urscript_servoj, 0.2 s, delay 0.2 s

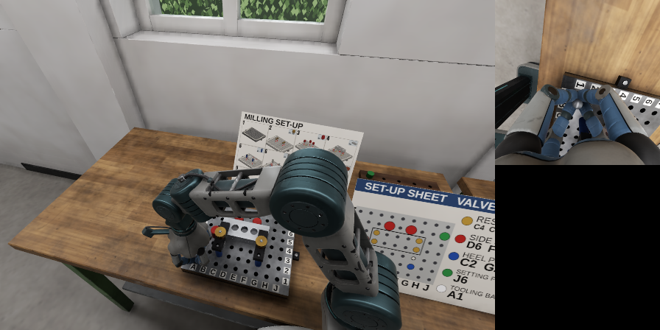R joints -2 -81 25 100 1 55 112, 275 405 909, 1 0 -100, 87 -49 1, 6, tips 0 -12 156, 12 0 157, 0 13 157, -13 0 157. Torso joints 572. Base. Head 14 43. Camera 20 183 1549, 71 18 -68, 25 -97 0
servoj([-0.0370, -1.4210, 0.4422, 1.7388, 0.0163, 0.9549, 1.9575])
rq_move(246)
set_thumb([0.000, -0.012, 0.156])
set_index([0.012, 0.000, 0.157])
set_middle([0.000, 0.013, 0.157])
set_ring([-0.013, 0.000, 0.157])
set_torso([0.572])
set_base([0.000, 0.000, 0.0000])
set_head([0.2493, 0.7511])

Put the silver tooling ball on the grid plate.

servoj([-0.0367, -1.4220, 0.4435, 1.7395, 0.0180, 0.9512, 1.9569])
rq_move(238)
set_thumb([0.000, -0.015, 0.156])
set_index([0.015, 0.000, 0.157])
set_middle([0.000, 0.016, 0.157])
set_ring([-0.017, 0.000, 0.157])
set_base([0.000, 0.000, -0.0002])
set_head([0.2466, 0.7516])
